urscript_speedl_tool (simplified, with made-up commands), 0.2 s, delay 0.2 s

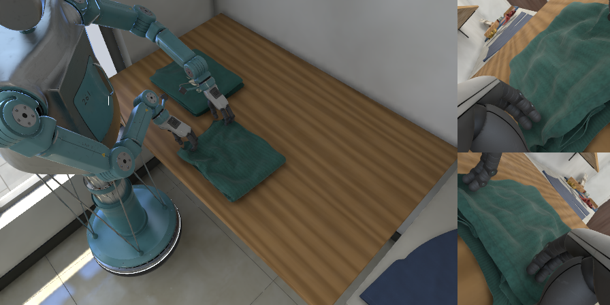R -215 1059 826, 11 99 -7, 87 -13 -48, 45, tips 15 17 124, 21 77 125, 4 77 125. L -87 1059 946, 9 99 -8, -74 12 67, 45, tips 15 -17 124, 21 -77 125, 4 -77 125. Base. Camera 1888, -4 80 59, 100 6 0

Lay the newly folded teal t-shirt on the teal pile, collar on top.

right: speedl(in_tool([0.002, -0.001, 0.030, 0.00, 0.00, 0.00]), a=5)
right: rq_move(136)
right: set_thumb([0.000, 0.000, 0.000])
right: set_index([0.000, 0.000, 0.000])
right: set_middle([0.000, 0.000, 0.000])
left: speedl(in_tool([0.001, 0.003, 0.027, 0.00, 0.00, 0.00]), a=5)
left: rq_move(135)
left: set_thumb([0.000, 0.000, 0.000])
left: set_index([0.000, 0.000, 0.000])
left: set_middle([0.000, 0.000, 0.000])
set_base([0.000, 0.000, 0.00])
